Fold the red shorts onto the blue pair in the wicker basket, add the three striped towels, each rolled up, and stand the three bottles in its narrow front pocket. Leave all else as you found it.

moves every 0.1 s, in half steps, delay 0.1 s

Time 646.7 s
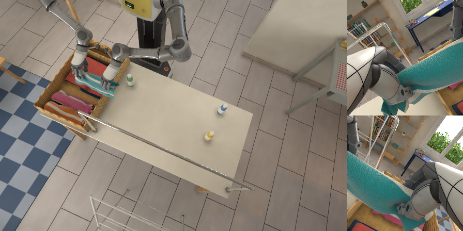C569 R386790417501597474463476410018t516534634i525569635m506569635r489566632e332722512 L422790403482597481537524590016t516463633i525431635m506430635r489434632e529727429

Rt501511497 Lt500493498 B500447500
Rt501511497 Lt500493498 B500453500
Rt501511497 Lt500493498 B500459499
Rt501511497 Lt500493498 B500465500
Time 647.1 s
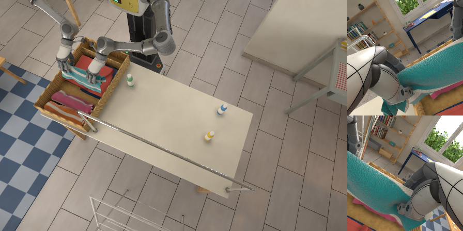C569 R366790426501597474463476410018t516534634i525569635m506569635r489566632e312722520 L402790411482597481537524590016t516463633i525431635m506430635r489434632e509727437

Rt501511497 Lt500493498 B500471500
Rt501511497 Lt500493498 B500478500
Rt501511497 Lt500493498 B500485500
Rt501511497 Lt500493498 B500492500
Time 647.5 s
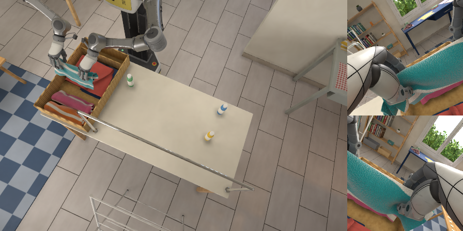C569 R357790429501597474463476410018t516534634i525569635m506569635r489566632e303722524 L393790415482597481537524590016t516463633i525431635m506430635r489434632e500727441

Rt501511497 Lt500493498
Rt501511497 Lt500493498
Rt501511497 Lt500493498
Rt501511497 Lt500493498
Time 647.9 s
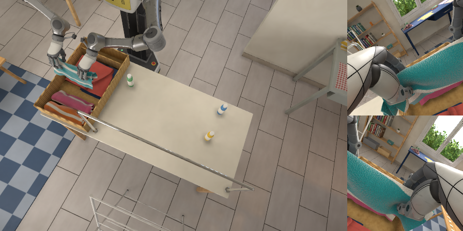C569 R357790429501597474463476410018t516534634i525569635m506569635r489566632e302722524 L393790415481596482537524590016t516463633i525431635m506430635r489434632e499727442

Rt501511497 Lt500493498
Rt501511497 Lt500493498
Rt501511497 Lt500493498
Rt501511497 Lt500493498
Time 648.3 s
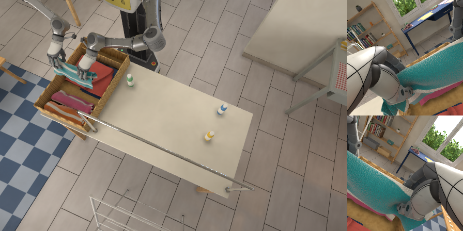C569 R357790429501597474463476410018t516534634i525569635m506569635r489566632e302722524 L393790415481597482537524590016t516463633i525431635m506430635r489434632e499727441

Rt501511497 Lt500493498
Rt501511497 Lt500493498
Rt501511497 Lt500493498
R501506504t501511497 L501506504t500493498
R501520504t501511497 L501520504t500493498
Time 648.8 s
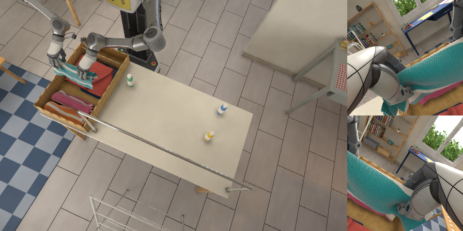C569 R357791430501597474463476410018t516534634i525569635m506569635r489566632e302723524 L393791415481596482537524590016t516463633i525431635m506430635r489434632e499728441

R503538507t501511497 L503538505t500493498
R503556508t501511497 L503554507t500493498
R503564507t501511497e503546490 L503562508t500493498e490542499
R503562507t501511497e503544490 L503562508t500493498
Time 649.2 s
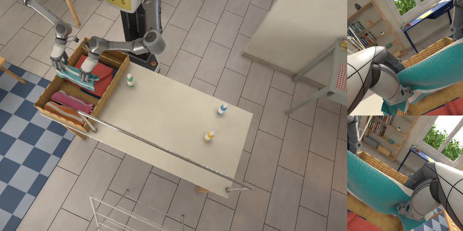C569 R358802430501597474463476410018t516534634i525569635m506569635r489566632e303731522 L393802416482597482537524590016t516463633i525431635m506430635r489434632e499736441

R503556507t501511497e505544491 L503558507t500493498
R503554507t501511497e507544491 L501554504t500493498
R501554504498500500500t501511497e507544493 L502552502t500493498
R500552502t501511497 L502550500498502502500t500493498
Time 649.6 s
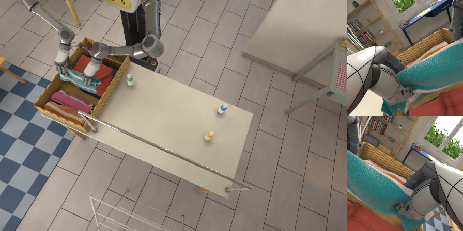C569 R358815431500596474463476410018t516534634i525569635m506569635r489566632e303740521 L394815416482597482537524590016t516463633i525431635m506430635r489434632e497744441

R500548500498500502500t501511497 L500548500t500493498
R500540500t501511497 L500542502498500502500t500493498
R500536500496500499500t501510497 L500536498t500493498
R497530493t501510497e509528495 L499530494498500502500t500493498
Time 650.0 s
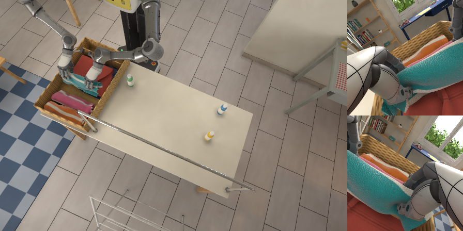C569 R358825431500596472463474411018t516534634i525569635m506569635r489566632e304749521 L393825416481596480537526589016t516463633i525431635m506430635r489434632e497753442

R494526487t501511497e512516490 L495526489t500493499
R492522483498500502500t501510498 L493522481t500493499
R491520479t501510498 L491522477498500502500t500493498e484514502
R490520474t501511497 L489518476t500493498i499506499m500503499
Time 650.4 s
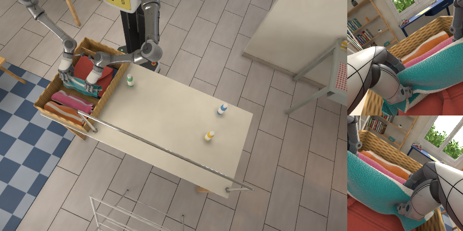C569 R356831426500596471464473411018t516534634i525569635m506569635r489566632e307752519 L392831411480596480537527589016t516463633i525431635m506430635r489434632e494757443

R489520476t501511497 L489518476t500493498r500502500
R491520480t501511497 L493520479t500493498
R493520481t501510497 L493520481t500492498m500504499
R493520481t501510497 L492522483t500492498
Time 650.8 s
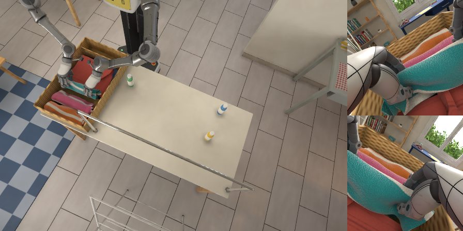C569 R354836421500596471464473411018t516534634i525569635m506569635r489566632e309756518 L389836406480596479537527589016t516463633i525431635m506430635r489434632e491760443

R492522483t501511497 L494522483t500492498r500502499
R492522483t501511497 L494520483t500492498i500507498
R492520483t501511497e516518490 L492520483t500492498e479514503
R494518485t501511497e516518490 L492518483t500492498
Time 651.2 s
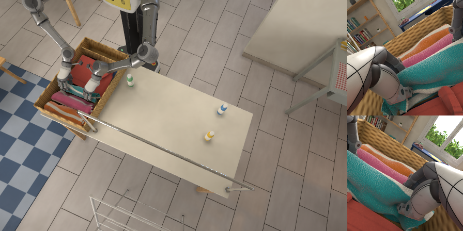C569 R352841416500596471464473411018t516534634i525569635m506569635r489566632e312760516 L388841402480596479537527589016t516463633i525432635m506431635r489435632e488763444

R494516485t501511497e516516490 L494516485t500491498
R494516487t501511497e516516490 L496516485498500500500t500491498r500502500
R494512487t501511497e516516490 L496514485t500491498i499507498m500504499
R494508485t501511497e516514490 L494510487t500491497r500503499
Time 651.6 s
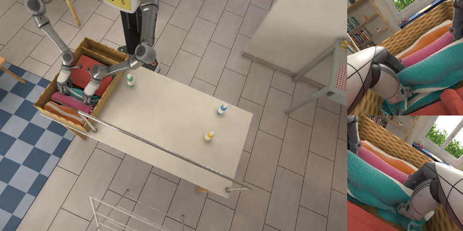C569 R350845413500596471464473411018t516534634i525569635m506568635r489566632e314763515 L386845398480596479537527589015t516463634i525432635m507431635r489434632e485766445

R494506487t501511497e513510492 L494506487t500491497
R495504491t501511497 L497504490t500491497
R497502493t501511497 L499502494t500491498
R498500498t501510497 Lt500491498
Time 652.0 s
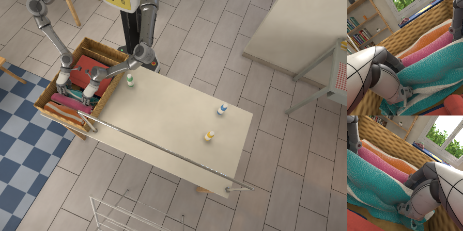C569 R349846410500596471464473411018t516534634i525569635m506568635r489565632e316763514 L385846396480596479537527589015t516463633i525432635m507431635r489435632e484767445

Rt501510497 Lt500491498
Rt501510497 Lt500491497
Rt501511497 Lt500491497
Rt501509498i499494499r500498500 Lt500493498i499506498r500502500
R500498502498502502500t500504499i500497499m500499499r500501500 L502500498t500498499i499503499m500501499r500498500
Rt499497500i500502500m500503500r500506499 Lt499505501i500498500m500498500r500494499
R500498500t499494501i500504500m500504500r500508499 Lt499508501i500496500m500496500r500492499
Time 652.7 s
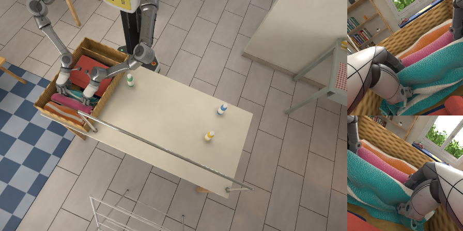C569 R349846410499595470463472411019t516534634i525569636m507569635r489567632e316764514 L385846395480596479537527589017t516464633i525431635m507431635r488434632e484766445

R500496500t499496501i500502500m500502500 L502498500i500498500m500498500
Rt499494500i500504499m500504499r500505500 L502496502t499509501i500495500m500495500r500494500
R500494502t499496500i500503500r500502500 Lt499506501i500498500m500498500r500498500
Rt499494500i500506500m500506500r500504500 L500496502t499508500i500496500m500496500r500496500
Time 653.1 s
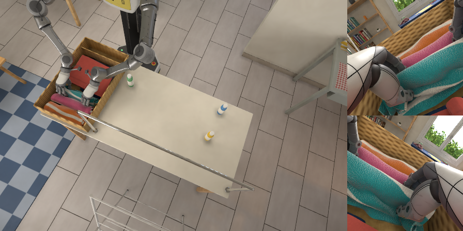C569 R349845410499595470463472411031t515527634i525574635m507574635r489575631e315763514 L385845395480596479537527589031t515473634i525426636m507426636r488425631e484766445

R502494502t500497499i500502500m500501500r500501500 L500494502t499504500i500499500m500499500r500499500
R502492502t499494500i500503500m500503501r500504500 L502492502t499506499i500496500m500496500r500496500
R502492502m500502500 L502492502t500503500i500499500m500499500r500498500
R503492505i500504500m500505500r500505500 L501492504t499504500i500496500m500496500r500495500
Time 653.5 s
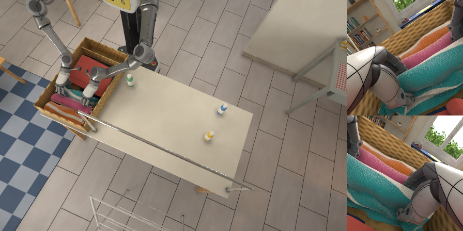C569 R349844410499595470463472411040t514522634i525578635m507578635r489578631e315763514 L385844395480596479537527589040t514479634i525422636m507422636r488422631e484766445

R503492507t500499500m500503500 L503492507t500500499r500498500
R503492507t500497500i500505500m500505500r500505500 L503492507t500502500i500494500m500494500r500495500
R503492507t500499500i500502500m500502500r500502500 L503492507t500499500i500498500m500498500r500498500
R501492506t499496500i500505500m500505500r500505500 L503492507t499504501i500496500m500495500r500495500
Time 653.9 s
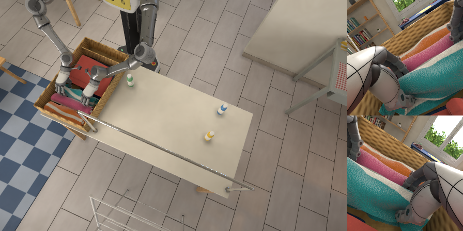C569 R350843411499595470463472411048t513518634i525583635m507583635r489584631e314762514 L385843396480596479537528589047t513481634i525418636m507418636r488417631e485765445

R501490506t500498500i500502500m500502500r500502500 L503492507t500502500i500498500m500498500r500498500
R503490507t499495500i500505500m500504500r500505500 L501492506t499505500i500495500m500495500r500495500
R503490505m500503500 L501490506t499504500i500495500m500496500r500496500
R502490502 L501488504
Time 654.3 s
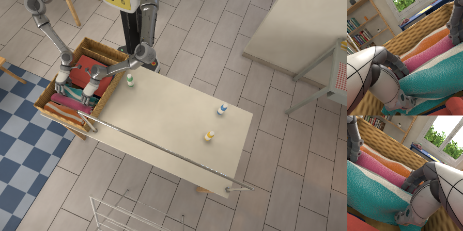C569 R350842412499595470463472412056t513515634i525587635m507587635r489588631e313761515 L386842397480596479537528589055t513485634i525414636m507413636r488413631e486764445

R500484502502500498500 L502484502502500500500
R500476502e499476492 L500476502502500498500
R502468502502500498500 L500468500502500498500
R502464502504500499500 L502464502504500499500e495464491
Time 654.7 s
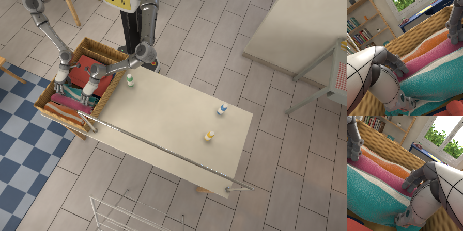C569 R350838412500596471463473411060t512513634i525589635m507589635r489589631e312756514 L386838397480596480537526589060t512487634i525411636m507411636r488411631e487760443

R501460504506500499500 L502458502504500499500
R499454504508500499500 L502454502507500497500
R501448504511500495500 L502448502511500495500
R499440504513500494500e499434492 L501440504513500494500
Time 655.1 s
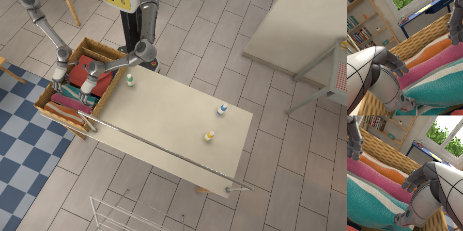C569 R350829412501597476462478410060t512513634i525589635m507589635r489589631e311747514 L386829397482597484537522590060t512487634i525411636m507411636r488411631e487750441

R499436506513500496500 L505436505513500494500
R501434508513500496500 L507434505513500494500e497432495
R501432510511500493500 L507432507513500496500e499434496
R498432514509498491500 L511432508512500500500
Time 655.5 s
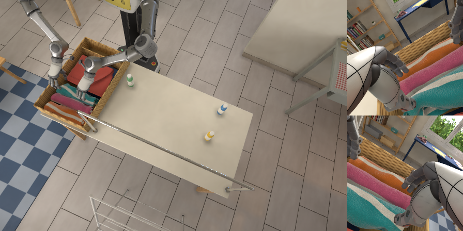C569 R350815414506599485461488408060t512513634i525589635m507589635r489589631e310732514 L387815398486599494538511592060t512487634i525411636m507411636r488411631e488736440

R497432518508498489500 L513432510514502502500
R499430520507500491500e494440513 L514430512512502502500e515440506
R499438520507500491500e498444512 L514436514510500501500
R500450516505500493500 L514450512508500501500
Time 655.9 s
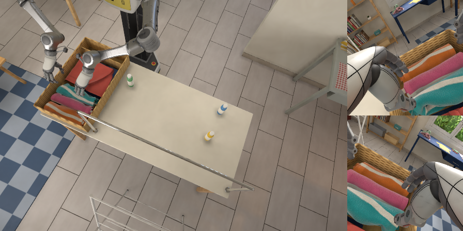C569 R350801418513599490461496408060t512513634i525589635m507589635r489589631e307719518 L390801401484599503539503592060t512487634i525411636m507411636r488411631e493723441

R498470512505500497500 L509468507506500501500
R499486506
hold
hold
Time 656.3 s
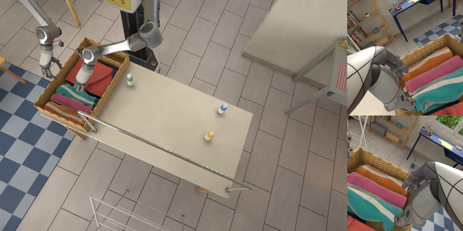C569 R350795420516599493461500408060t512513634i525589635m507589635r489589631e307716520 L391795402484598507538500592060t512487634i525411636m507411636r488411631e494721442

hold
R502498502 B497500500
B488502500
B475504499
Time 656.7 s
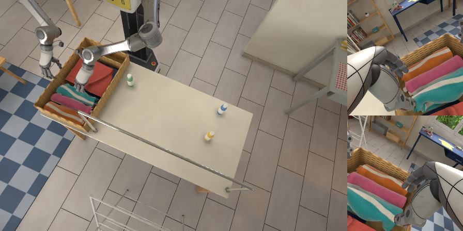C569 R350796420516599493461500408060t512513634i525589635m507589635r489589631e308716522 L391796403484598507538500592060t512487634i525411636m507411636r488411631e496720444

B463506499
B453508499
B446509499
B441510499
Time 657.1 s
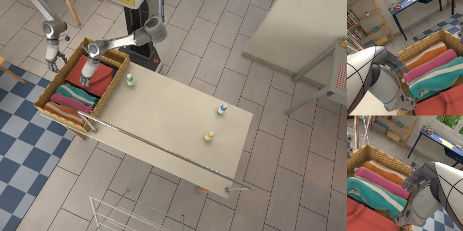C569 R359795436516599493461500408060t512513634i525589635m507589635r489589631e318715539 L401795419484598506539500592060t512487634i525411636m507411636r488411631e506720460

L500502498 B439510499
B441509499
B445509499
B452508499
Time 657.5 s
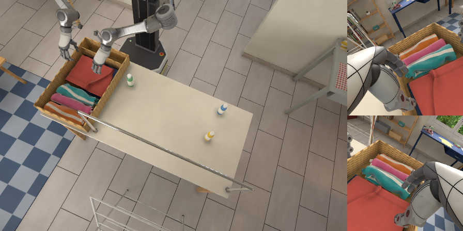C569 R373795459515599493461500408060t512513634i525589635m507589635r489589631e332716562 L414795441484598507539500592060t512487634i525411636m507411636r488411631e519721483

B462506499
B473504500
B486502500
hold
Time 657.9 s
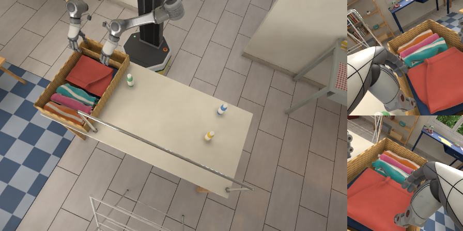C569 R381795472515599493461499408060t512513634i525589635m507589635r489589631e339716572 L422795454484598506539501592060t512487634i525411636m507411636r488411631e525721493

hold
hold
hold
hold
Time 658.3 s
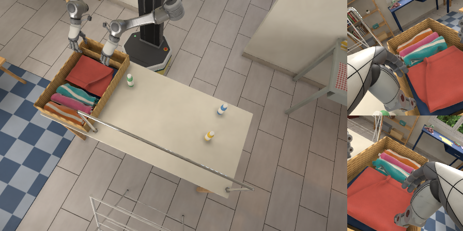C569 R380796471516599493461500408060t512513634i525589635m507589635r489589631e339716573 L421796453484598507539500592060t512487634i525411636m507411636r488411631e525721493

hold
hold
hold
hold
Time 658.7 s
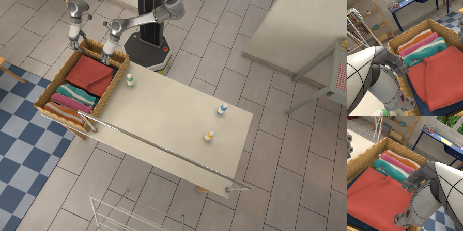C569 R380795472515599493461500408060t512513634i525589635m507589635r489589631e339716573 L422795454484598507539500592060t512487634i525411636m507411636r488411631e525721493

R499496506 L504498503i500501500
R495492520500498502500t500499500i500501500m500501500r500501500 L521496495t500501500i500499500m500499500r500499500
R487490535501496504500 L538496485498500498500
R478486551501496504500 L558498476497500493500
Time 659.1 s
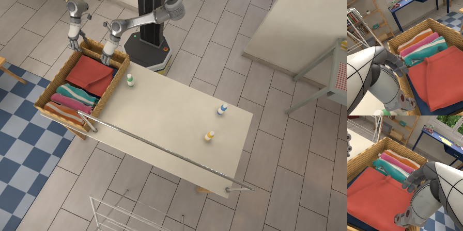C569 R379795474515599493462499408060t512512634i525589635m507589635r489590631e337715575 L425795453484599506539500592061t512487634i525411636m507411636r488410631e529720493

R473482565503494505500 L571500470497498493500
R472482569503492507500 L571500470497498493500e535490507
R474482567503492507500 L567500471497500492500
R477482563505494507500 L559500472497500492500
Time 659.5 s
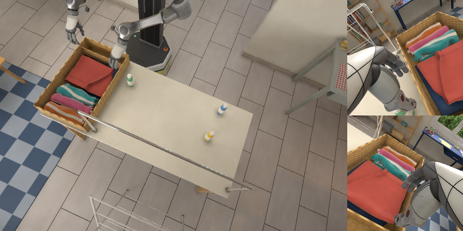C569 R373791488510599495466499406061t512512634i525590635m507590635r489590631e330711588 L439796446489599504538501592061t512488634i525410636m507410636r488410631e538718495

R479484560505494507500e486474542 L552502475497500493500
R484484554503492507500 L548508479497498493500
R488484553503492507500 L543516480497498492500
R489484551505494507500 L537528483497500492500
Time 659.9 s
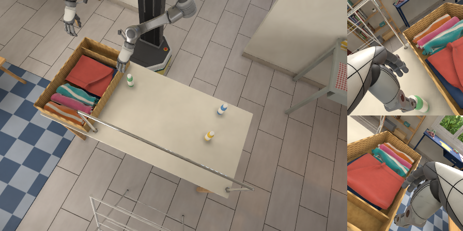C569 R369788500505600497471499404061t512512634i525590635m507590635r489590631e326706598 L451797440494600502538500592061t512488634i525410636m507410636r488410631e543718496

R490484545503496507500 L530538486497500493500
R493488535503496507500 L522536489497500495500e493520495
R497492524503496505500 L515528494499500496500
R500496512 L506512499
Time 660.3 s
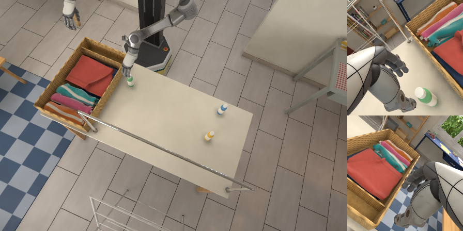C569 R366785509501600499474499403061t512512634i525590635m507590635r489590631e324704605 L457805437499600500538500592061t512488634i525410636m507410636r488410631e543722496

hold
hold
L502498502
Lt500499500i500501500m500502500r500502500
L500506502t500500499i500500499m500501500r500504500
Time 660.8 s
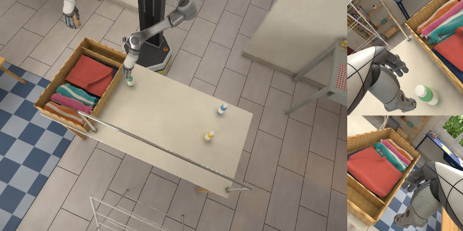C569 R366785510500600500475500403061t512512634i525590635m507590635r489590631e324704605 L457806436500600500538500592061t512488634i525410636m507411636r488410631e543722496

L497516504t500494499i500503499m500502499
L493524503t500499500i500501500m500502500r500501500
L493530503t500497501i500504501m500504500r500502500
L495532503t500498500i500502500m500501500r500502500
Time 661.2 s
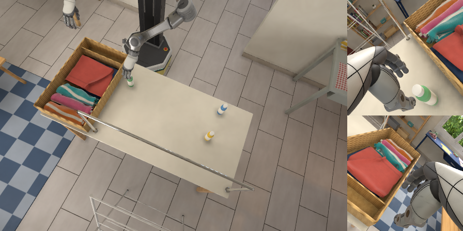C569 R366785510500600500475500403061t512512634i525590635m507590635r489590631e324704605 L456812437500600500538500592056t513485634i525412635m507414635r488414631e542726495

L497528504498500500500t501490499i499505500m500502500
L499526504t500499500i500502500m500502500
L500524502t500496500i500503500
L502524502t499503500i501500500e488516496
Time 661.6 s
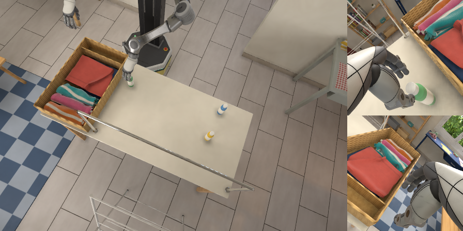C569 R366785510500600500475500403061t512512634i525590635m507590635r489590631e324704605 L455818437500600500538500592048t514480634i525416635m507416635r488415631e541731494

L502520502
L502514502
L502508502
L502502502i499500500
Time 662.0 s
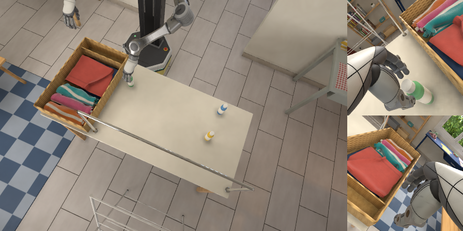C569 R366785510500600500475500403061t512512634i525590635m507590635r489590631e324704605 L456822437500600500538500592049t513482634i525416635m507417635r488415631e540733494

hold
hold
L500498502t500497500i500503500m500503500r500503500
Lt500495500m500502500r500504500
Lt500499500i500501500r500501500
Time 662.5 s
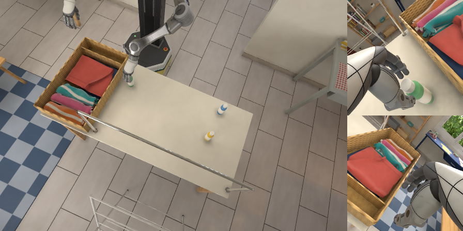C569 R366785510500600500475500403061t512512634i525590635m507590635r489590631e324704605 L456822437500600500538500592045t514480634i525419635m507419635r488418631e540733494

Lt500499500i500501500m500501500r500501500
Lt500493499i500505499m500503499r500504500
Lt500499500i500501500m500501500r500501500
Lt500498500i500503500m500503500r500503500
Lt500495499i500503500m500502500
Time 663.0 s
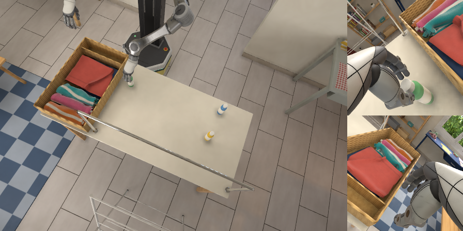C569 R366785510500600500475500403061t512512634i525590635m507590635r489590631e324704605 L456822437500600500538500592039t514476634i525421635m507420635r488420631e540733494

Lt500500501i500501500m500501500r500501500
Lt500498500i500501500m500501500r500501500
Lt500493499i500504500m500503500r500504500
Lt500498500i500502500r500503500
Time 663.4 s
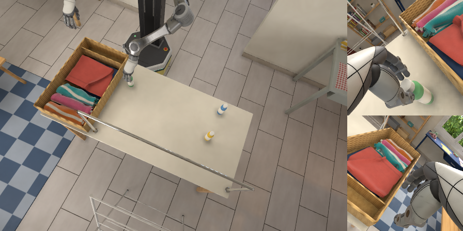C569 R366785510500600500475500403061t512512634i525590635m507590635r489590631e324704605 L456822437500600500538500592033t515473634i525424635m507423635r488423631e540733494

Lt500498500m500501500r500503500
Lt500492498i500504499m500503499r500501500
Lt501486496i499508498m500504499r500504500
Lt501482495i499510498m500505499
